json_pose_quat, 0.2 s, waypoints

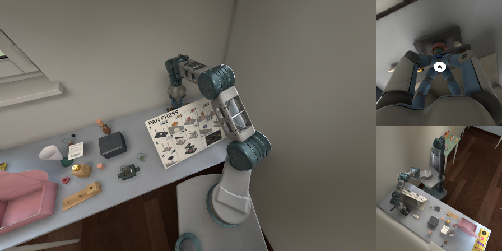R 633 161 926, 0 0 -100, -75 -66 0, 21, tips 0 -19 157, 21 0 157, 0 21 157, -19 0 157. Base. Head -6 54. Camera 13 156 1555, 58 -6 -81, -10 -100 0
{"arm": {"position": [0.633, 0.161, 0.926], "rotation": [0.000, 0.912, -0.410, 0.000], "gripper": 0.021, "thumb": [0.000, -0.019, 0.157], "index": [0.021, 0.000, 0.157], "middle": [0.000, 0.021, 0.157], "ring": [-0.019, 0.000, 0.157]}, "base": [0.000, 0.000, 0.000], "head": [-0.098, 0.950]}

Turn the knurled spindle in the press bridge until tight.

{"arm": {"position": [0.633, 0.161, 0.929], "rotation": [0.000, 0.913, -0.409, 0.000], "gripper": 0.007, "thumb": [0.000, -0.012, 0.154], "index": [0.009, 0.000, 0.151], "middle": [0.000, 0.009, 0.152], "ring": [-0.006, 0.000, 0.151]}}
